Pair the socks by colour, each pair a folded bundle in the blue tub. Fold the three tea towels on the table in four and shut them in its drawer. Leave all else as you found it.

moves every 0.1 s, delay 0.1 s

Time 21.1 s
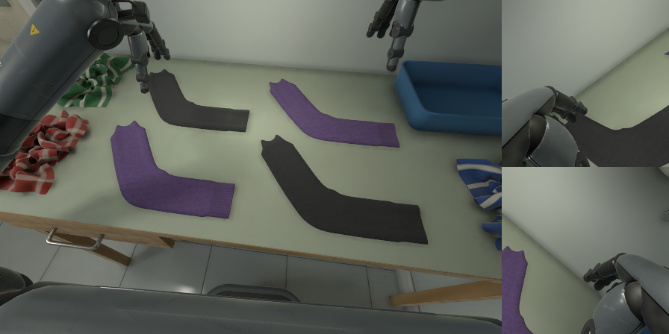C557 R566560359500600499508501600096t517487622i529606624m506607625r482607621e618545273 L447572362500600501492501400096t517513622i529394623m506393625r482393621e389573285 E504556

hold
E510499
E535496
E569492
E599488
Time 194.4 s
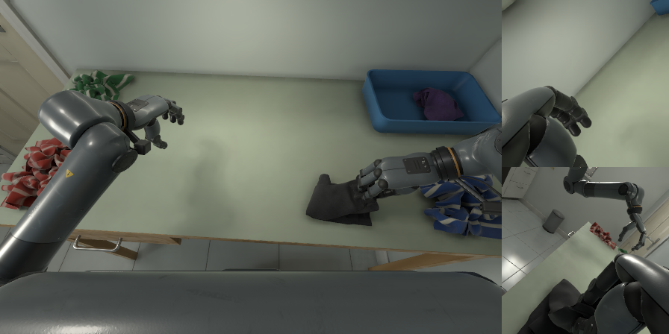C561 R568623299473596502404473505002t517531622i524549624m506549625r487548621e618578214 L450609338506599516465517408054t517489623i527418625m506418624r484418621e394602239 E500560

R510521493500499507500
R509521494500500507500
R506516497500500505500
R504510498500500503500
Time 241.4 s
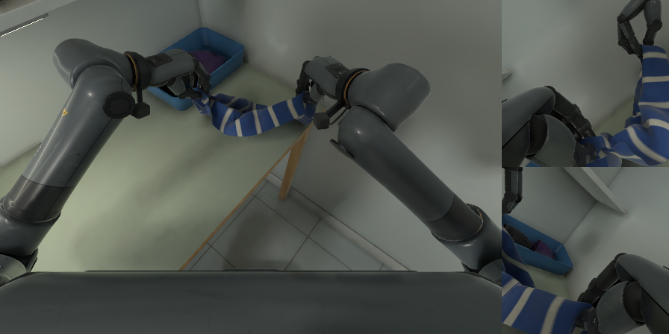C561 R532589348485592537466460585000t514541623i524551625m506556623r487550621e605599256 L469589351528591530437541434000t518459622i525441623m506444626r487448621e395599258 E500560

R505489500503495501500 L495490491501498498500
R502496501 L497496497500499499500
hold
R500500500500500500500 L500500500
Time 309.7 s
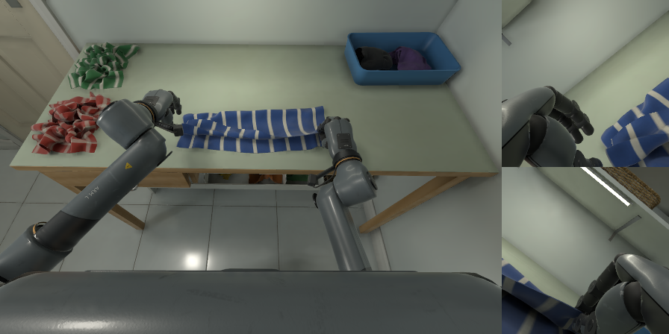C561 R553631354498571571498429571000t517535623i523546624m506547624r487548621e560618216 L448622363500598520498520402029t517476623i526430625m506430624r485430621e397602254 E500560

L512507522489499500500
L511508520491499500500
L510511518491499500500
L508512517491499500500
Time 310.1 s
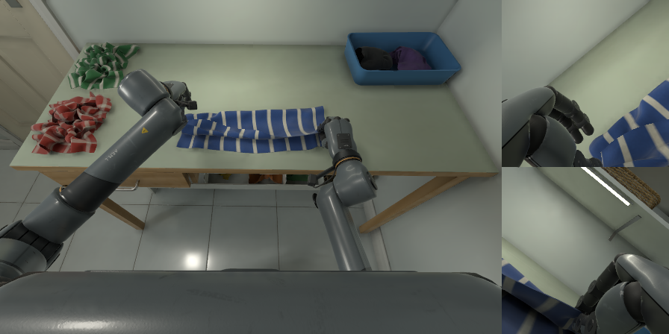C561 R553631354498571571498429571000t517535623i523546624m506547624r487548621e560618216 L452625371500600507500507400029t517476623i526430625m506430624r485430621e404601269 E500560

L506510512493500500500
L503506507496500500500
L501502503
hold
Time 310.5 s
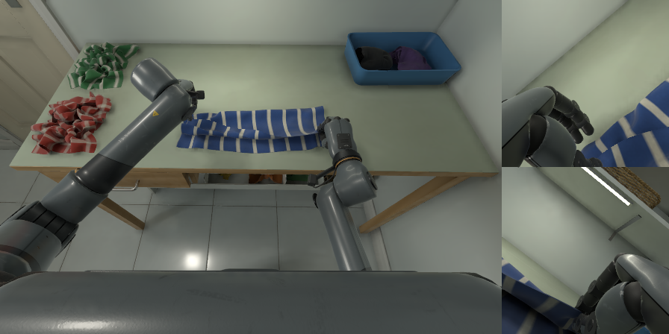C561 R553631354498571571498429571000t517535623i523546624m506547624r487548621e560618216 L454629374500600500500500400029t517476623i526430625m506430624r485430621e407600275 E500560

hold
hold
L500502500
L500505499
L500509499e498500498
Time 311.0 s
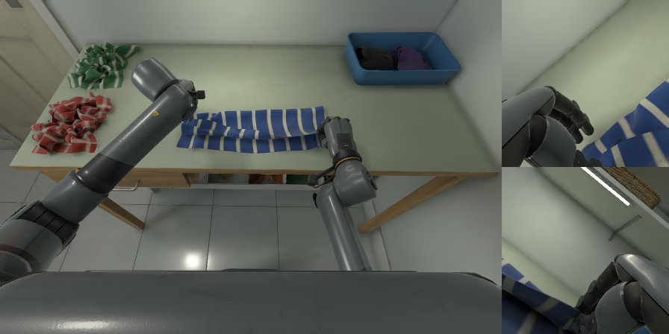C561 R553631354498571571498429571000t517535623i523546624m506547624r487548621e560618216 L454630374500600500500500400029t517476623i526430625m506430624r485430621e407601274 E500560

L500512499
L500514500
L500513500
L500510500
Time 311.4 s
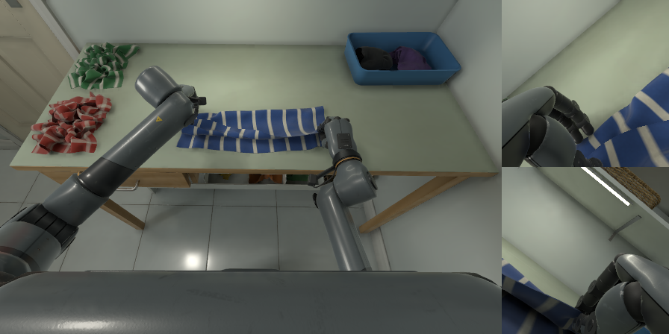C561 R553631354498571571498429571000t517535623i523546624m506547624r487548621e560618216 L454634374500600500500500400029t517476623i526430625m506430624r485430621e407601273 E500560

L500506499
L500503499
hold
hold
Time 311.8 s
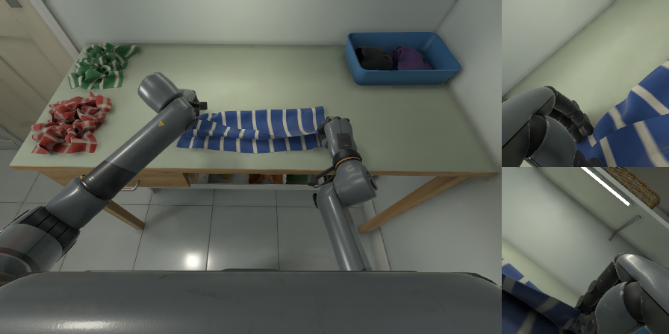C561 R553631354498571571498429570000t517535623i523546624m506547624r487548621e560618216 L454637374500600500500500400029t517476623i526430625m506430624r485430621e407602273 E500560

hold
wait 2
L500500499502500500500t500499500m500501500r500501500
L500500498503500500500t500495500i500504500m500504500r500505500
L500500497503500500500
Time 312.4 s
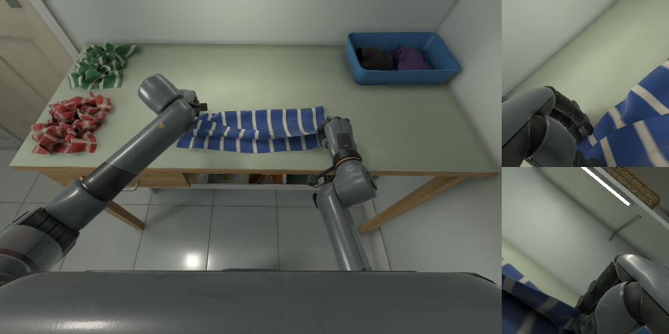C561 R553631354498571571498429571000t517535623i523546624m506547624r487548621e560618216 L454637373500600502500502400027t517475623i526431625m506432624r486432621e407602271 E500560

L500500497503500500500t500496500i500504500m500505500r500505500
L500500497t500496500i500505500m500505500r500505500
L500500497501500500500t500496500r500505500
L500500498t500496500i500505500m500505500r500505500
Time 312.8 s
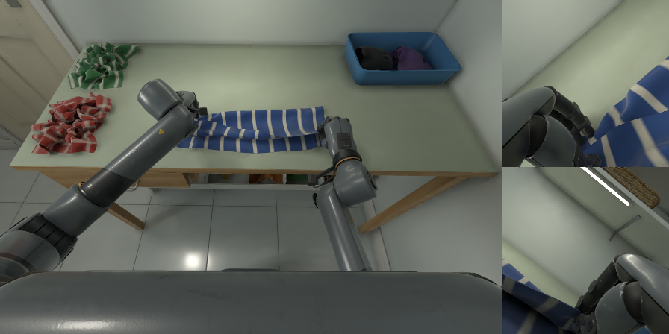C561 R553631354498571571498429571000t517535623i523546624m506547624r487548621e560618216 L454637372500600505500505400016t517469624i525436625m506438625r486439621e406603269 E500560

L500500498t500496500i499506500m500505500r500505500
Lt500496500i499506500m500505500r500505500
Lt500496500i499506500m500505500r500505500
Lt500495500i499507500m500505500r500505500
